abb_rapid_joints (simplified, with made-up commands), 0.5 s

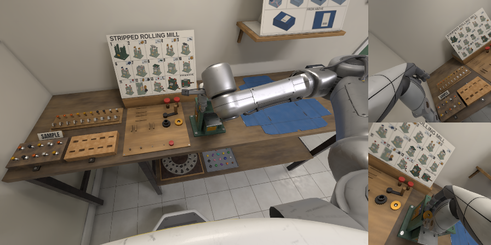R joints 69 59 -76 142 42 -96 107, 534 -153 173, -1 0 -100, 98 -19 -1, 15, tips 16 36 134, 27 68 135, 6 67 135, -11 46 60. L joints -1 89 47 122 95 -98 32, 435 517 445, 0 0 -100, -100 0 0, 104, tips 9 10 133, 25 -112 135, 6 -113 135, -11 -113 131. Torso joints 716. Base. Head -9 51. Camera 129 -11 601, 61 -10 -78, -16 -99 0
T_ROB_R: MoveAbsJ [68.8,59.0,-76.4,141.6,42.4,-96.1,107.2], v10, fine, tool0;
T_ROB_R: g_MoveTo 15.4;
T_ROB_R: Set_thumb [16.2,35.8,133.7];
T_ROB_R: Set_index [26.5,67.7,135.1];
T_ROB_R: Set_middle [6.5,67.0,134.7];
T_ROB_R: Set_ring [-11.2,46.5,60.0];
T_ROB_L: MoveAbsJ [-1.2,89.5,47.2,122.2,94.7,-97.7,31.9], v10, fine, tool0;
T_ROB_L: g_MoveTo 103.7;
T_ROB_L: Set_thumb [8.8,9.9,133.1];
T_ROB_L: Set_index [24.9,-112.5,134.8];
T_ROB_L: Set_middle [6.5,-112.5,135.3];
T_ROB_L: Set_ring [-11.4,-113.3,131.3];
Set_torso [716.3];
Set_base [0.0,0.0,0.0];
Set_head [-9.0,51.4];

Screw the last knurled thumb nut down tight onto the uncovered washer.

T_ROB_R: MoveAbsJ [68.3,60.7,-76.4,141.9,41.2,-91.9,102.1], v20, fine, tool0;
T_ROB_R: g_MoveTo 0.1;
T_ROB_R: Set_thumb [18.2,53.5,127.2];
T_ROB_R: Set_index [24.5,59.3,132.6];
T_ROB_R: Set_middle [5.4,58.2,130.9];
T_ROB_R: Set_ring [-11.2,46.2,59.8];
